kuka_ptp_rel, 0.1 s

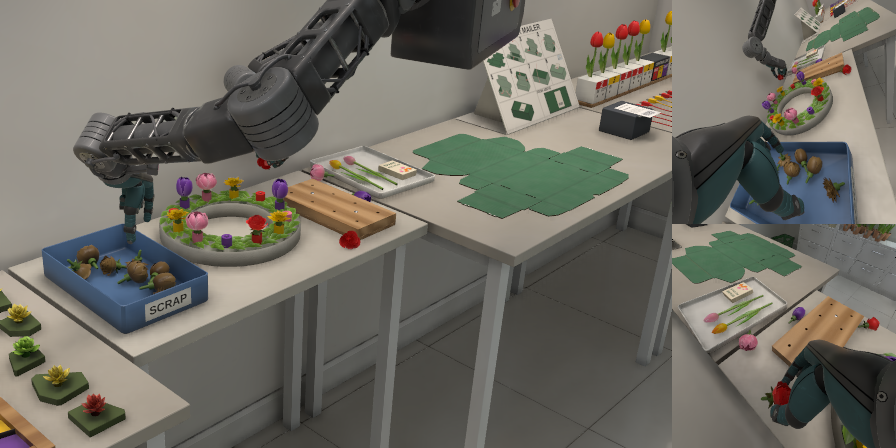R joints 55 22 -92 68 64 -88 -122, 493 -193 86, 40 -32 -86, -91 -9 -40, 17, tips 15 24 124, 15 69 125, 6 44 66, -10 42 59. L joints -1 65 -20 92 101 -59 -77, 418 399 166, 0 -1 -100, -32 95 -1, 48, tips 15 -4 124, 15 -89 125, 6 -44 74, -10 -40 66. Torso joints 532. Base. Camera -508 1560 866, 38 -82 -43, -90 -44 4

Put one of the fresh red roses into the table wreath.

R: PTP_REL {A1 -0.71, A2 1.01, A3 1.60, A4 1.39, A5 0.91, A6 1.34, A7 2.66}
R: GRIP(2.4)
L: GRIP(47.6)
